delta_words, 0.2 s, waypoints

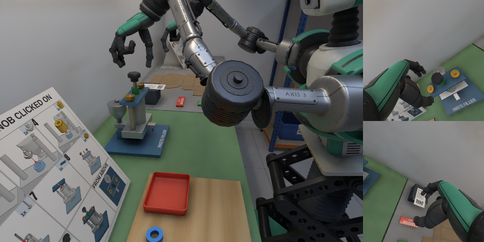R -23 150 940, 0 100 0, -96 0 28, 59, tips 15 10 124, 24 84 126, 6 84 125, -10 40 66, -21 39 60. L -132 141 639, 1 100 0, 99 -1 -11, 63, tips 15 -8 124, 24 -86 126, 6 -86 125, -10 -40 66, -21 -39 59. Base. Camera 422, 1 46 89, 100 -2 0

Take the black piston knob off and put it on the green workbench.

R right 0 tipaway 0 open 1t500499500i500500500m500501500r500499500l501500500 L left 9 up 5 away 30 tipaway 0 open 1t500500500i500500500m500500500r500501500l500500500 B500500500
